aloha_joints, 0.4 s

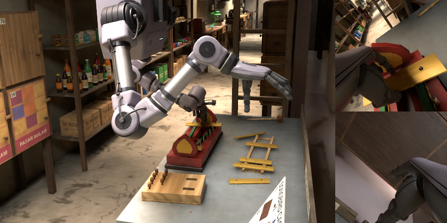R joints 11 27 132 23 -80 11, 521 -326 439, 36 1 -93, 92 14 35, 96, tips 15 -12 123, 26 105 124, 5 106 125, -16 106 122, -40 102 103. L joints -38 18 106 -26 -80 116, 156 476 87, 2 7 -100, 14 -99 -7, 20, tips 15 -22 124, 22 -69 125, 5 -45 63, -12 -43 56, -28 -40 51. Torso joints 638. Base. Camera 584 -1397 728, -30 91 -29, 95 31 -3
[-0.670, 0.312, 1.851, -0.446, -1.397, 2.022, 0.21, 0.015, -0.022, 0.124, 0.022, -0.069, 0.125, 0.005, -0.045, 0.063, -0.012, -0.043, 0.056, -0.028, -0.040, 0.051, 0.189, 0.477, 2.298, 0.409, -1.402, 0.194, 1.00, 0.015, -0.012, 0.123, 0.026, 0.105, 0.124, 0.005, 0.106, 0.125, -0.016, 0.106, 0.122, -0.040, 0.102, 0.103, 0.638, 0.000, 0.000, 0.000]

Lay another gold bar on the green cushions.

[-0.669, 0.308, 1.846, -0.450, -1.391, 2.023, 0.05, 0.021, -0.058, 0.111, 0.019, -0.035, 0.110, 0.005, -0.045, 0.063, -0.012, -0.043, 0.056, -0.027, -0.040, 0.051, 0.189, 0.475, 2.298, 0.408, -1.402, 0.193, 1.00, 0.015, -0.012, 0.123, 0.026, 0.105, 0.124, 0.005, 0.106, 0.125, -0.016, 0.106, 0.122, -0.040, 0.102, 0.103, 0.638, 0.000, 0.000, 0.000]
